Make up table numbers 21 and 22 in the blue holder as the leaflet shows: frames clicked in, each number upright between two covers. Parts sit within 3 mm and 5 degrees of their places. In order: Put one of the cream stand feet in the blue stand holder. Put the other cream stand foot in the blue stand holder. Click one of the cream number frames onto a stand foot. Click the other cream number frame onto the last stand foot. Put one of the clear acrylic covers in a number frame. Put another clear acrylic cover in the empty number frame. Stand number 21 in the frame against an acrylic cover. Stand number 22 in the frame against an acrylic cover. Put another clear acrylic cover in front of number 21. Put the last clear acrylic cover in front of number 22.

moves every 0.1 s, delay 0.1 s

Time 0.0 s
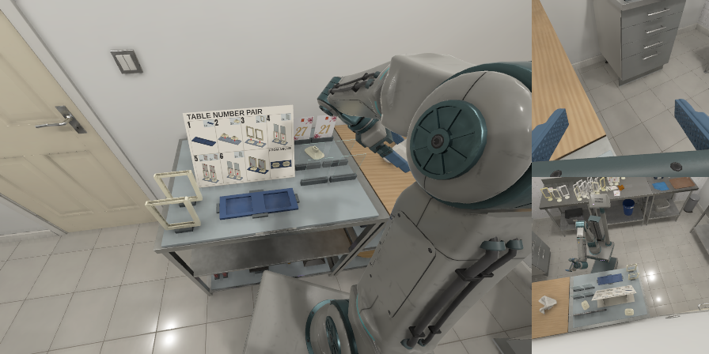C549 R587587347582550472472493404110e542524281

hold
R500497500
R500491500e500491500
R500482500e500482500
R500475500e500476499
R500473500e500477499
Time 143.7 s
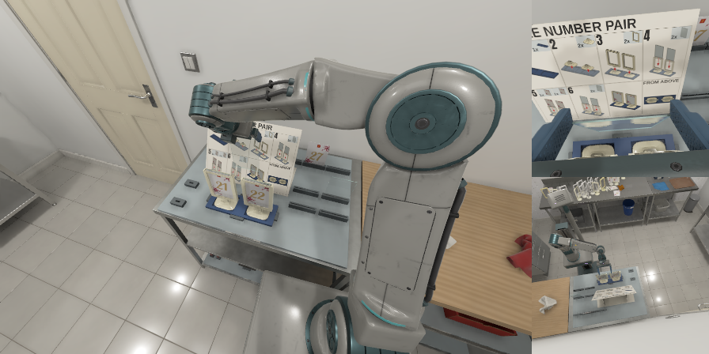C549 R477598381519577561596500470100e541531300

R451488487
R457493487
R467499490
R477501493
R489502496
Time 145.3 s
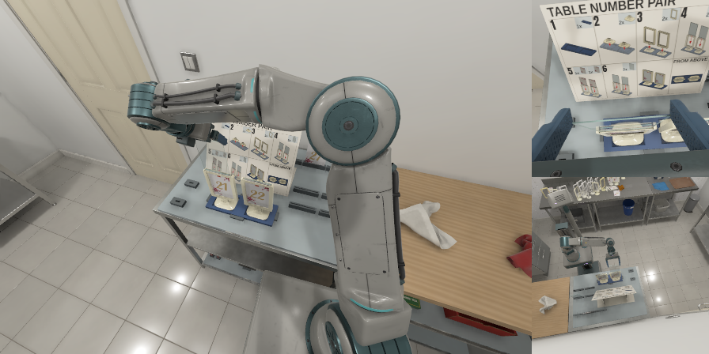C549 R454596374517578560596501471100e525537308

R500505500
R500504500
hold
R500500500
hold
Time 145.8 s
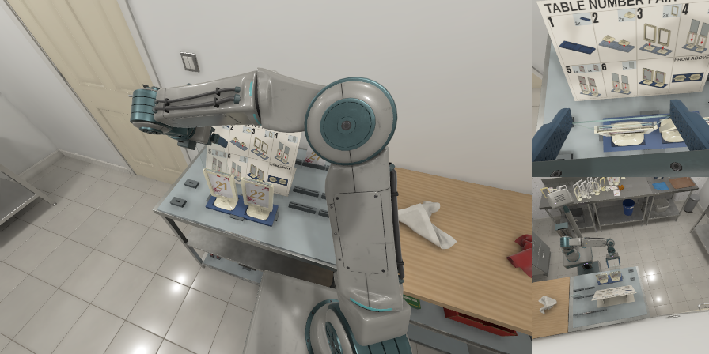C549 R453598374518578560596501471100e525538309

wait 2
R500509501499500500500
R500519501
R501531502499500500500e499509512
R501537501
R501543501
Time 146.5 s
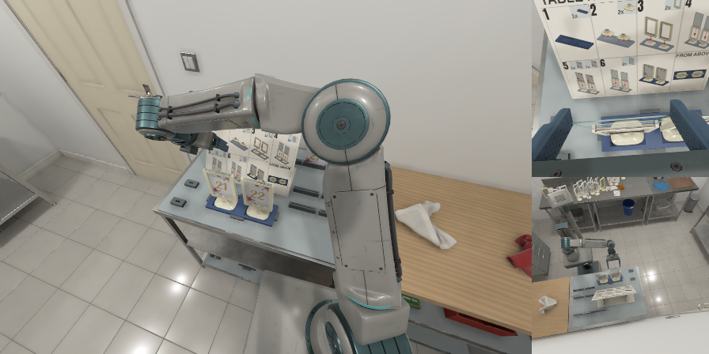C549 R454605375518578559596500471100e525540311

R500544500
R499543500
R500538500
R500529499
R500520499
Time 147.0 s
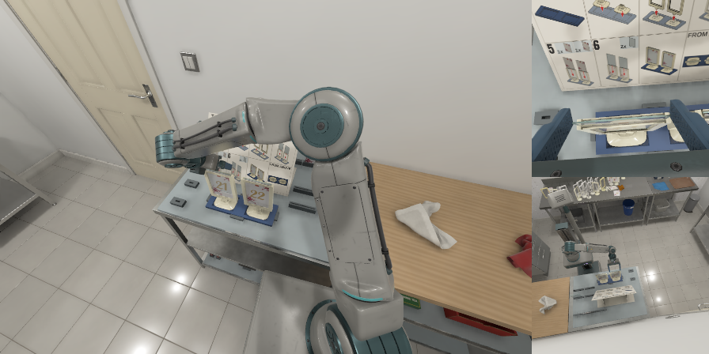C549 R453626375518579559596500471100e521545317

R500511499e500506507
R501504500499500500510e501504505
hold
hold
hold
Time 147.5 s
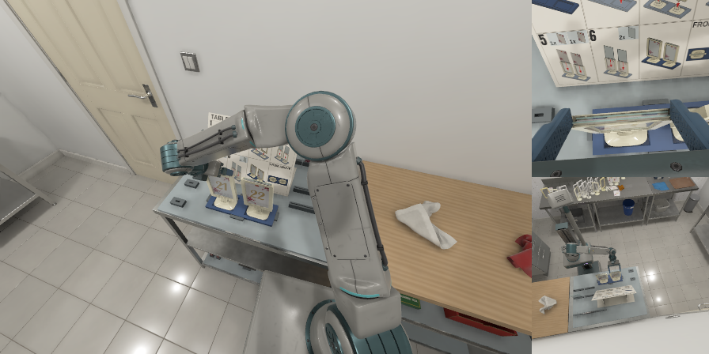C549 R454632375518579559596500471100e521548319

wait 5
R500500500
hold
hold
R501492500
R504484501
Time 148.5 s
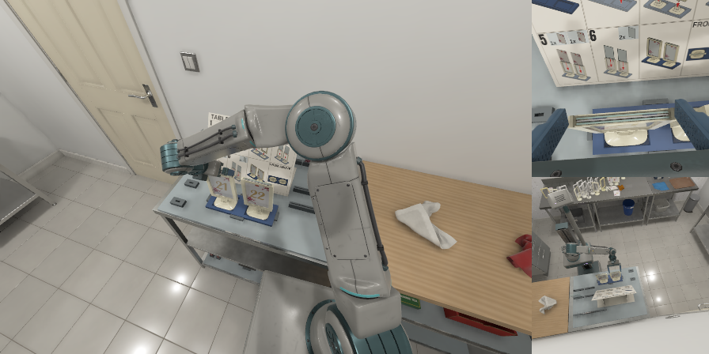C549 R454632375518579558596500471110e521548319

R515484503
R528490505501500500500
R542496507
R550497509
R555499509e534483484
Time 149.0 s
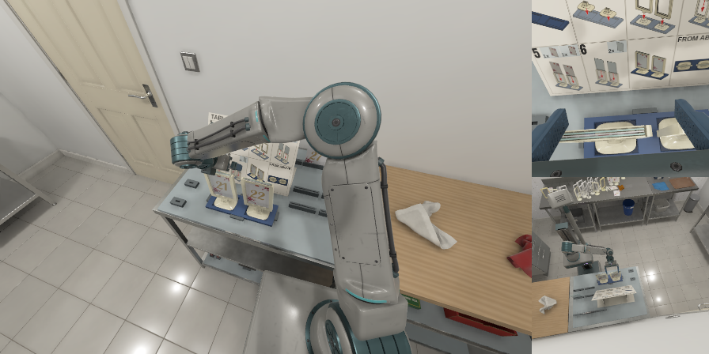C549 R463626377518579559596500471110e528542315

R556500509501500500500e533485483
R556503508
R556507507
R555511506500501499500
R555514506
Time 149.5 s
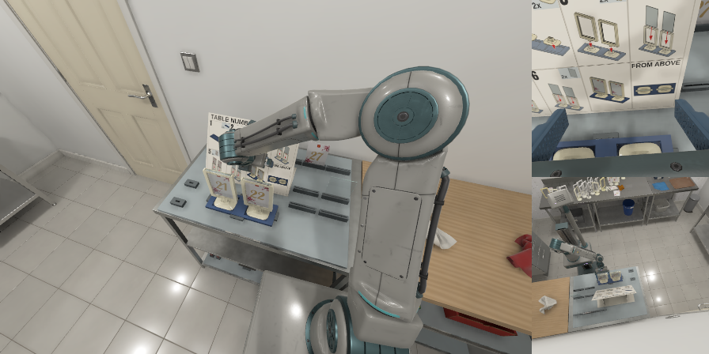C549 R491627381517578560596501472110e544534306

R555514505501501499500
R555513504501500500500e519494487
R555511502501500500500e519495486
R556510501
R556508498
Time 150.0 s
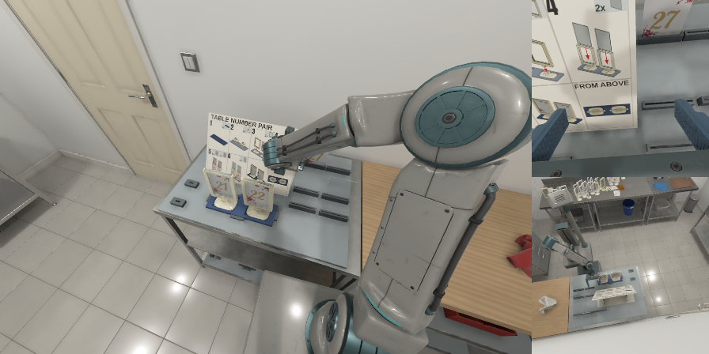C549 R518634384518577561596501471110e553531299

R556505496
R556503494501500500500
R556502493
R556501491501501500500
R555500490
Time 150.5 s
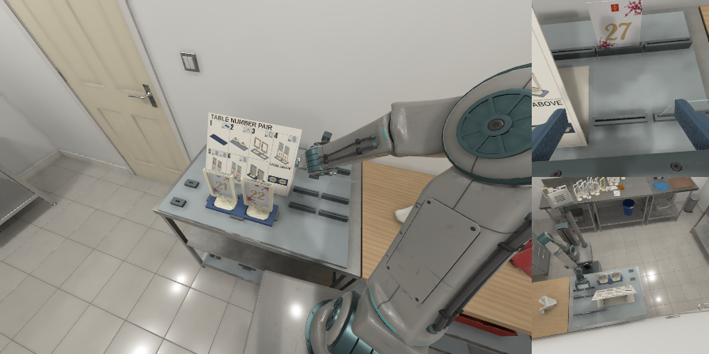C549 R546636382518576562596501471110e559527289

R551500490
R545500490500500499500e513499488
R534502492e514501492
R523504495e512502496
R511503498e506501500
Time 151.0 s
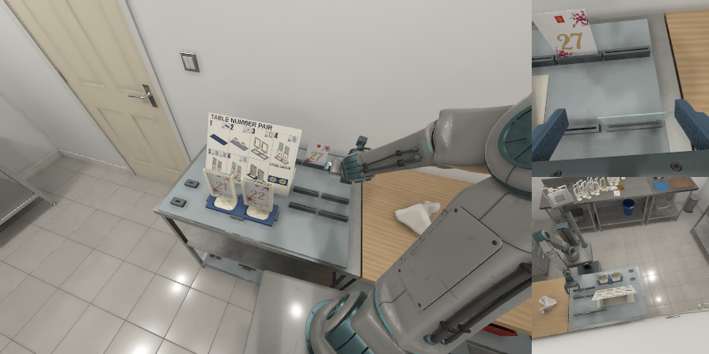C549 R570637377519576562596500471110e564526282

hold
hold
hold
hold
R501507503
R502513506
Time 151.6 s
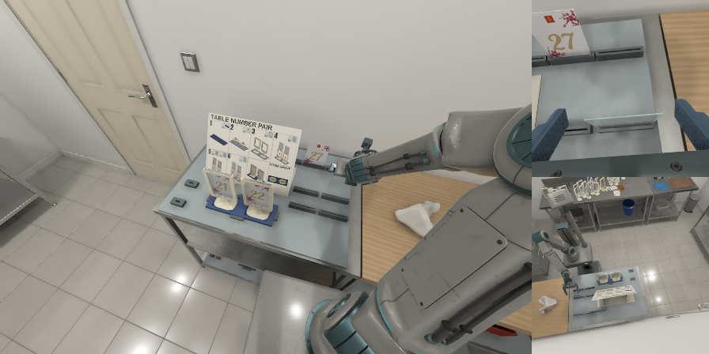C549 R573638377519576562596500471110e565527282

R503518507501499500500
R503518505
R501516502
R500513501
hold
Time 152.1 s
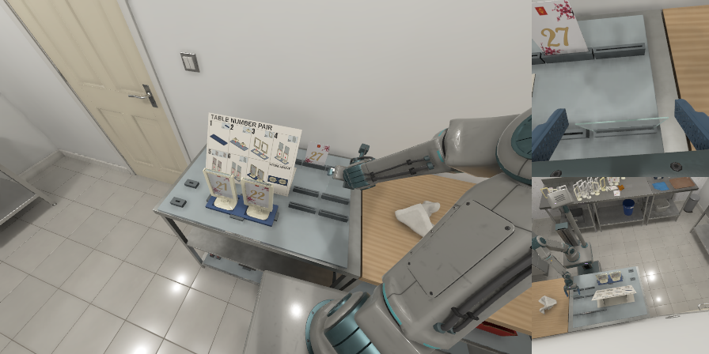C549 R574645379519575563596500471110e576532288

hold
hold
R500500500500500500497
hold
R500500500500500500497
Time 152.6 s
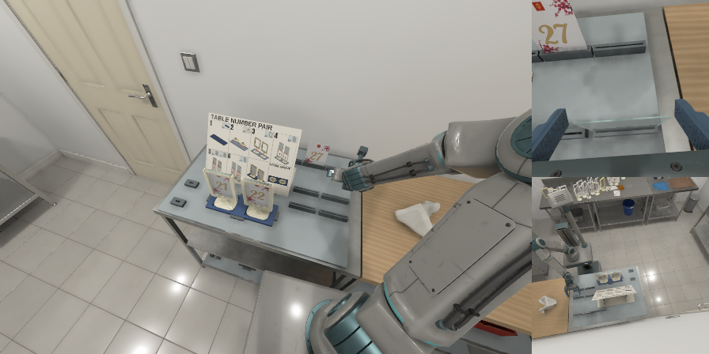C549 R574647379519575563596500471110e578533290

hold
R500500500500500500497
hold
R500500500500500500497
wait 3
R500489499
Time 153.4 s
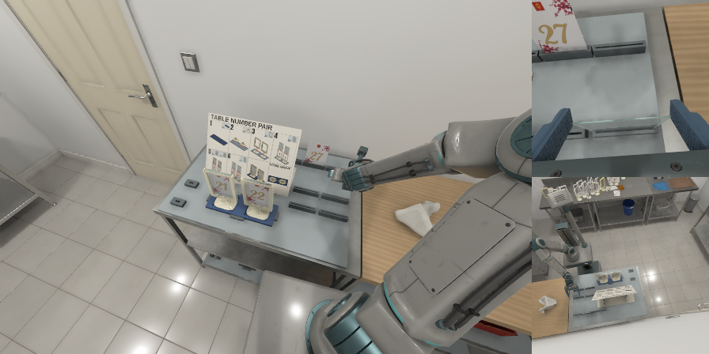C549 R574647379519575563596500471100e578533290

R499478499
R492470499
R483470500
R469470502
R459469503
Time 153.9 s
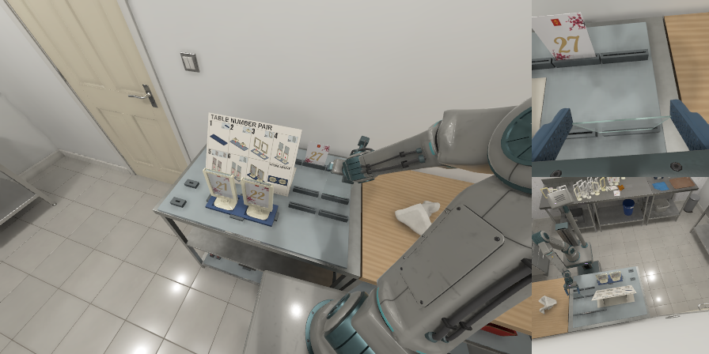C549 R570636379519575563596500471100e565527283

R452469503499500500500
R451469503
R450470502499501501500
R450471502
R449471502499500501500
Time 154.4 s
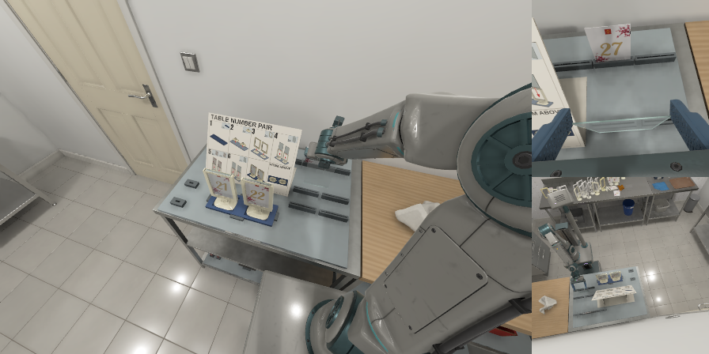C549 R548622380519576562596500471100e549523275

R450471502
R450471499
R450471496
R449472492
R449474489
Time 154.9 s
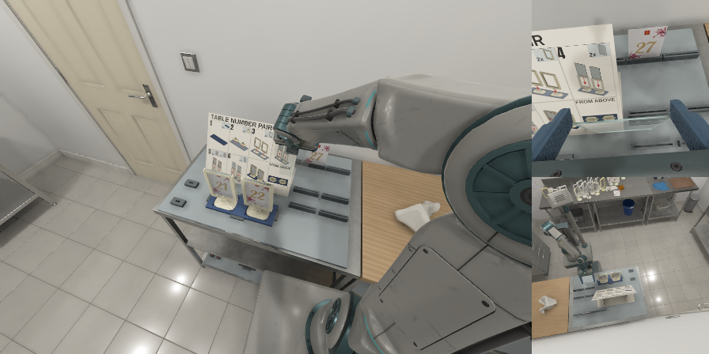C549 R521605380518577562596500471100e543522271

R450477483499500501500
R452479478
R457482474
R463487474
R473494479
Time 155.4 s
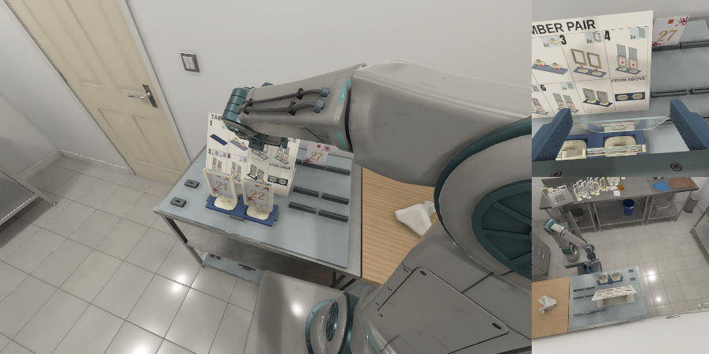C549 R499595371518577561596501471100e539521269

R482499486
R491500493
hold
hold
hold
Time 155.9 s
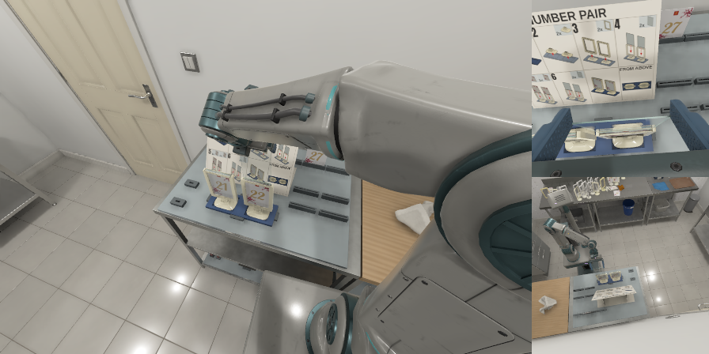C549 R490594364518577561596501471100e538521268

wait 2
R500503499
R499505498
R499505498500499500500
R500504499
R500504500
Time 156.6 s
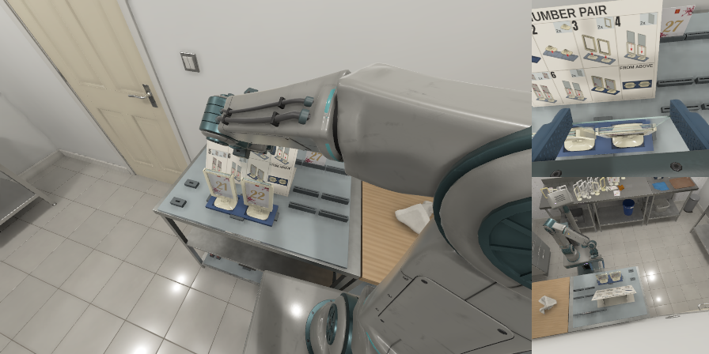C549 R490595363517577561596501472100e538521268

R500505500
R500506500
R500505500
R500503500
hold
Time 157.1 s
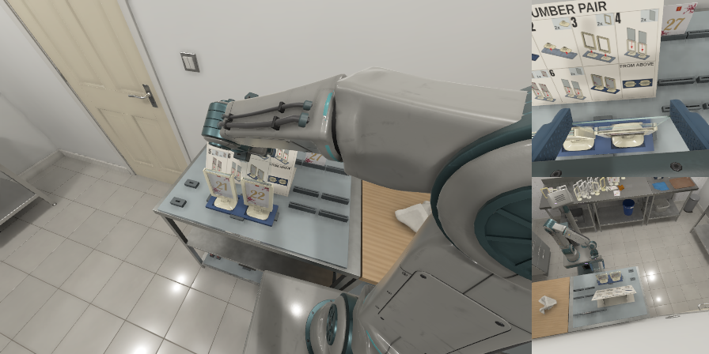C549 R490598364517577561596501472100e538522269

R501500500
hold
hold
hold
R500509500499500500500
R500519501e507503519
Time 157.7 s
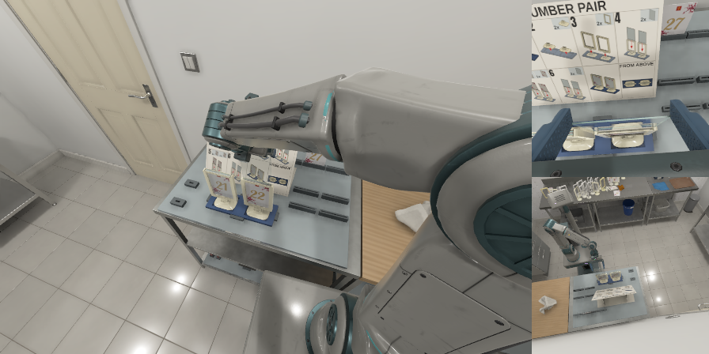C549 R490598364517577561596501472100e539522269

R501531502499500500500
R501537502
R500543500
R499544500
R500543500
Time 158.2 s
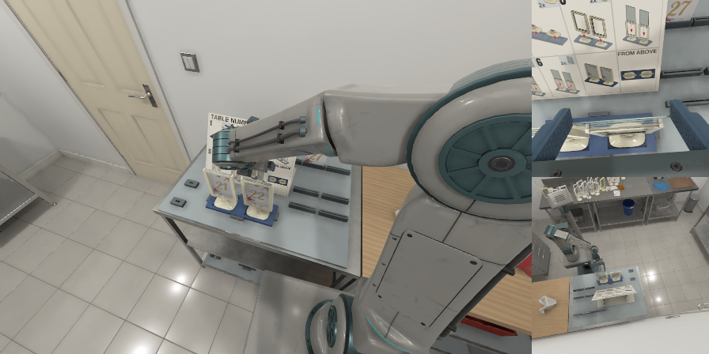C549 R490615364517578560596501471100e541524282

R500538500
R501529499
R500520500
R501510500
R500504500499500500510
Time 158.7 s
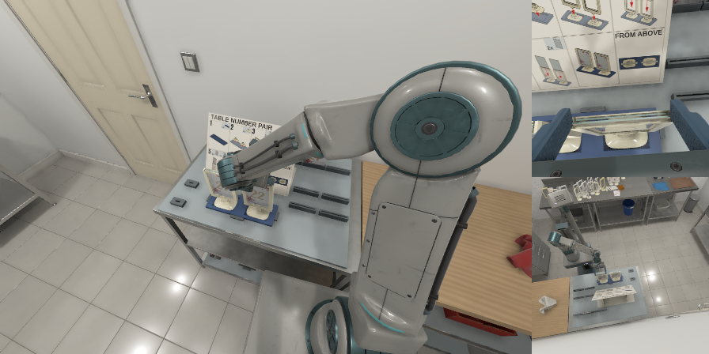C549 R490631364517578560596501472100e540529296

hold
hold
hold
hold
hold
R500490500
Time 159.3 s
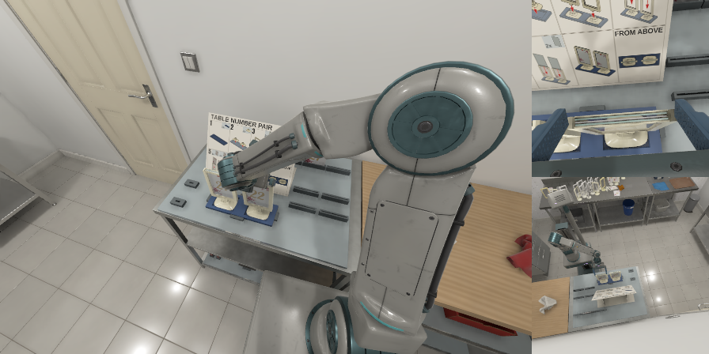C549 R490631364517579559596501471110e540529297

R501479499
R505467498
R510462496
R518458494
R524457492
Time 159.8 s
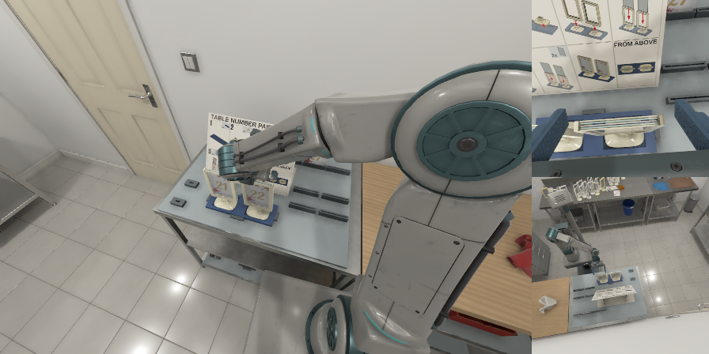C549 R492620363517579559596501472110e541525285

R525459492
R522464493
R517472495
R512481496500500500500
R506490498
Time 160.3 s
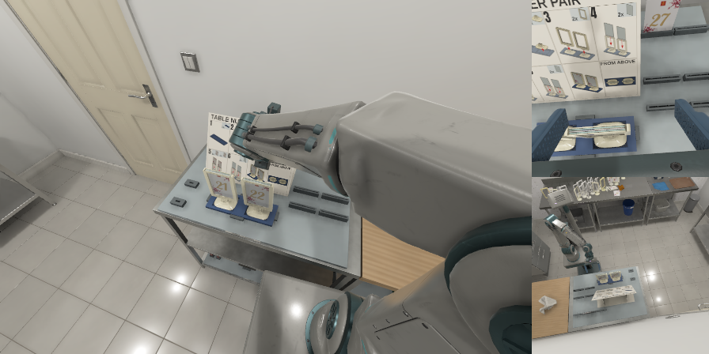C549 R503601360517578560596501472110e533521255

R503497500
hold
hold
hold
hold
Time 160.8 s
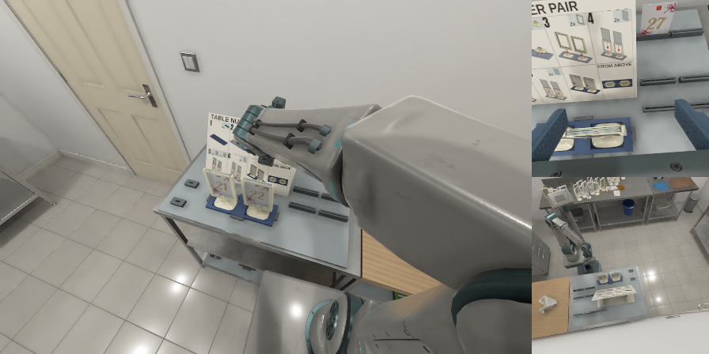C549 R504599360517578560596500472110e532521251

hold
hold
hold
hold
hold
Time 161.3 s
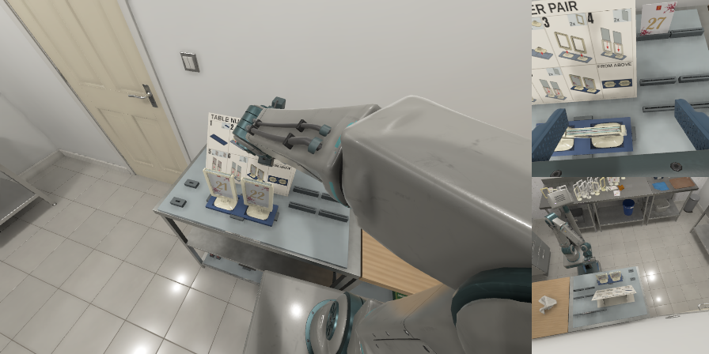C549 R504599360517578560596500472110e532521251

done
